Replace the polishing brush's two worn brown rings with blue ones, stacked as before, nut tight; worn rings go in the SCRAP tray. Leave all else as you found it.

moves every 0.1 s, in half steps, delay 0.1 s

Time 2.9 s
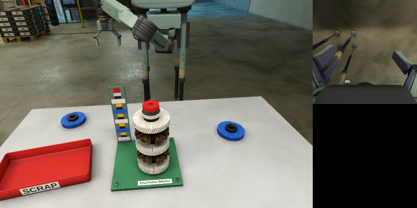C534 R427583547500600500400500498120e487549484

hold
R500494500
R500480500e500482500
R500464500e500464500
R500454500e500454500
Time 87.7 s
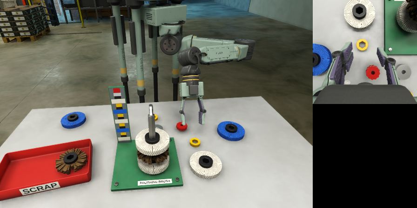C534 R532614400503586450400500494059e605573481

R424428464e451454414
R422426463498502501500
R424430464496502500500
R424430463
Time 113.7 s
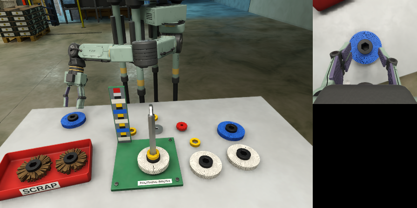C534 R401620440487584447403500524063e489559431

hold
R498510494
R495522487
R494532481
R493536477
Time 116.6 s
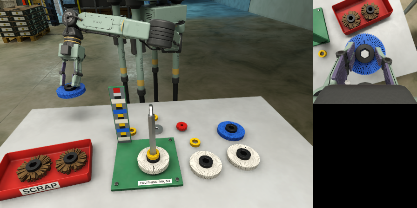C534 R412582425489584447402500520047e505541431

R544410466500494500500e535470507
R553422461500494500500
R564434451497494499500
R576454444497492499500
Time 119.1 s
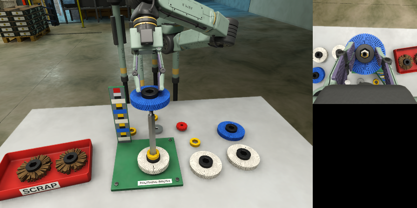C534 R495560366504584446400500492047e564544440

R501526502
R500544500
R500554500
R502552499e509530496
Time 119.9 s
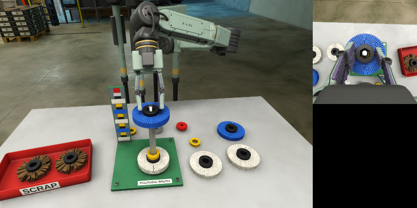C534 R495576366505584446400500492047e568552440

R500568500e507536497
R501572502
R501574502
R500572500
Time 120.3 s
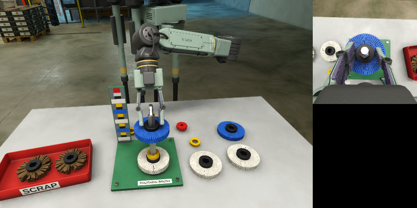C534 R495591366504584446400500492047e570560439

R500572500
R501564502e502536499
R501554502
R500538500
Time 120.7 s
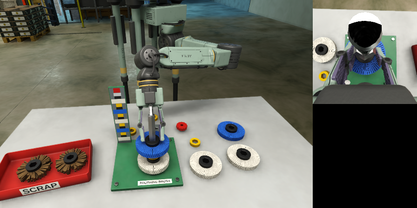C534 R495606366505584446400500492047e572568440

R500520500
R500508500
R500504500500498500516
R500502500
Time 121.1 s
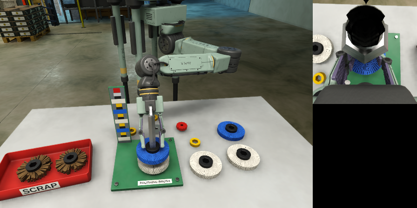C534 R495612366504584446400500492047e572571440

R500502500
hold
hold
hold
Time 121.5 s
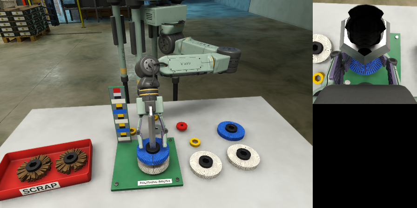C534 R495612366505584446400500491063e572571440

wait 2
R499490507
R498478516
R499456529
R497436540
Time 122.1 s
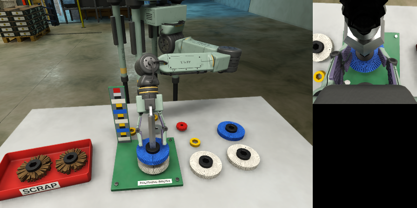C534 R494610367505584446400500491063e572570440

R497424551e508466508
R496424558
R499448570502502499500
R501472584502502499495
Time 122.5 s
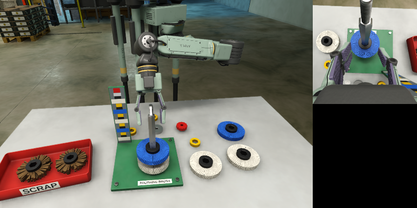C534 R494595378505584445400500491063e574562442

R503502594504502500500
R498526598504504500500e525480524
R487542592e512480514
R472552590504504498500
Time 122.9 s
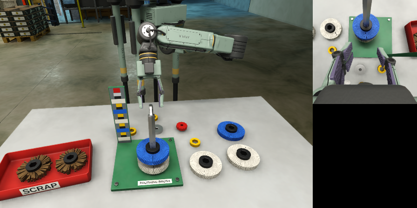C534 R493594397503584447400500493058e579558446

R452558577506504500500
R439560560
R428562550504502500500e428518448
R429564538504504500500e425526451
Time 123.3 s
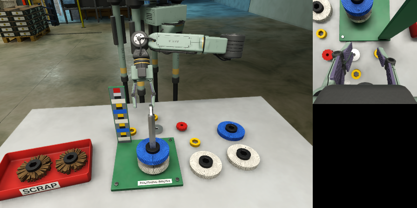C534 R484606414503585448400500495058e572558442

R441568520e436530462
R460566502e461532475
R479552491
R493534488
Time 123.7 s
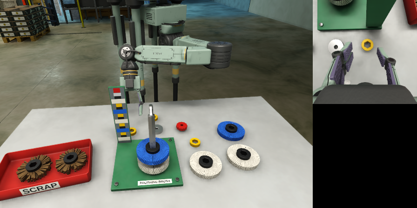C534 R471620419502586450400500497058e559564433

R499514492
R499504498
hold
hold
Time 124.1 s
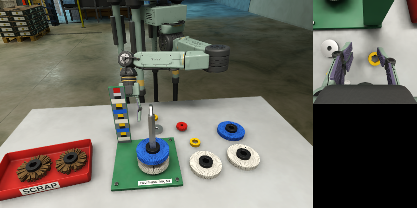C534 R470624417502586450400500497058e558566432

R495498509500502500500
R486498519
R473496533500502500500
R463496546e447480481
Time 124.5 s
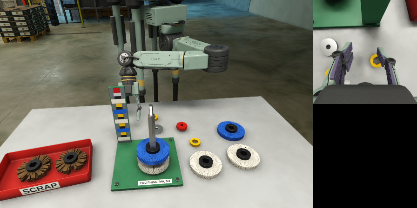C534 R469624419501586450400500498058e557566432

R462498548500502500500e441464483
R468502537e453472487
R482514514
R492528492
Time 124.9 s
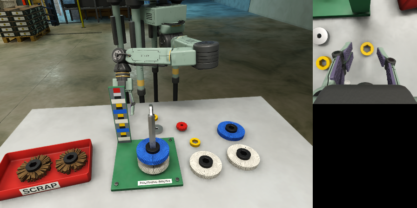C534 R461624428500586449400500499058e545561428

R497538482
R499536481
R500528485
R500518489500500500460
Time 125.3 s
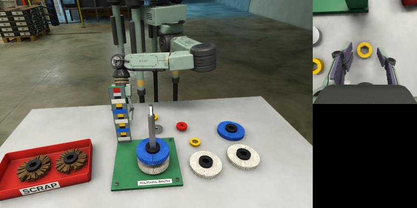C534 R460631425501586450400500499058e544564427

R500510494500502500460
R501504497500502500460
R502500499500500500460
R500500500500500500460
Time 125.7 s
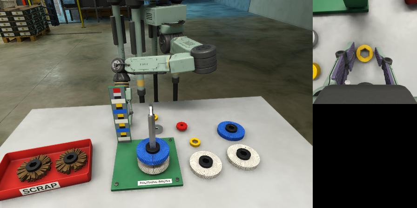C534 R460634424500586450400500500044e545565428

R500500500500500500490
R500500500500500500490
R500500500500500500490
hold
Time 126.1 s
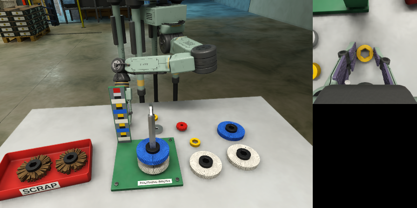C534 R460634424500586450400500500041e545565428

hold
hold
R500488500
R500472500
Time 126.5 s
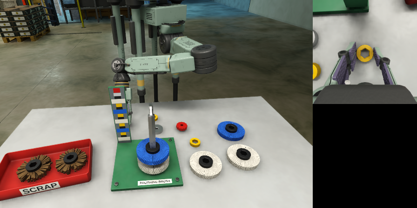C534 R460634424500586450400500500041e545565428

R500446500
R502424499e509468507
R503410497e510466509
R503404492500498500500
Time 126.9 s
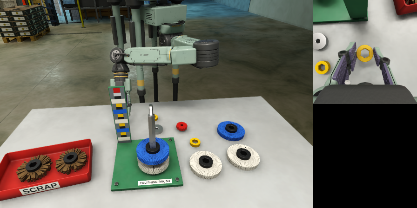C534 R461620424500587450400500500041e546560429

R503398492
R504396490
R506394489
R506394489e506460515
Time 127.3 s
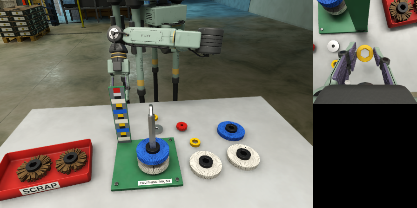C534 R461598422500587450400500499041e549550431

R506396489
R507398486
R513400475500498500500
R522406460
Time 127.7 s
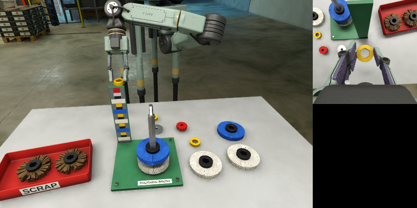C534 R463575419500587450400500499041e550540435

R534428440500498500500e521488513
R544452423497496499500e527504508
R550476412497494499500
R553492409
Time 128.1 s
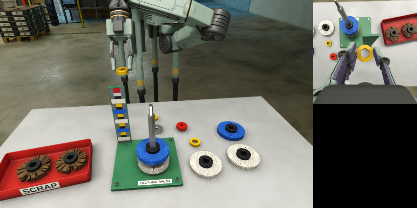C534 R471561405502587450400500497041e555537438

R553500409500496500500
R556502405500496500500
R554502406498496501500e519518503
R555504408497496499500e513520499
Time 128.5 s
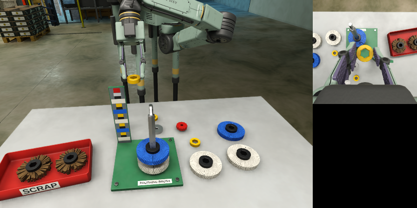C534 R483560385503587451400500494041e561540440

R550512416497496499500e510520498
R541518427498496501500
R528518447
R516514472
